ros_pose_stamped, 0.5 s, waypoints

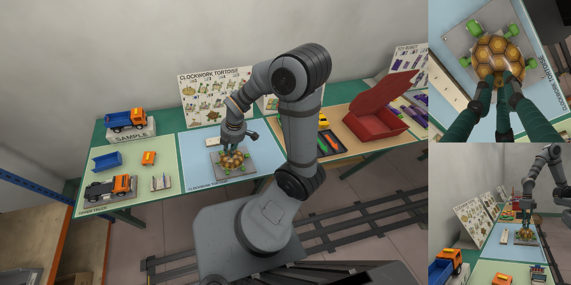R 400 -18 102, 0 0 -100, -98 -20 0, 19. Base. Head -13 54. Camera 11 152 768, 57 -14 -81, -23 -97 0
pose: {position: {x: 0.4002, y: -0.0181, z: 0.1015}, orientation: {x: -0.773, y: 0.634, z: 0.001, w: 0.000}}
gripper: {position: 0.0186}
base: {forward: 0.0000, left: 0.0000, turn_left: 0.000}
head: {pan: -0.235, tilt: 0.950}

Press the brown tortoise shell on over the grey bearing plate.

pose: {position: {x: 0.4002, y: -0.0181, z: 0.0935}, orientation: {x: -0.774, y: 0.634, z: 0.000, w: 0.001}}
gripper: {position: 0.0091}
base: {forward: 0.0000, left: -0.0003, turn_left: 0.000}
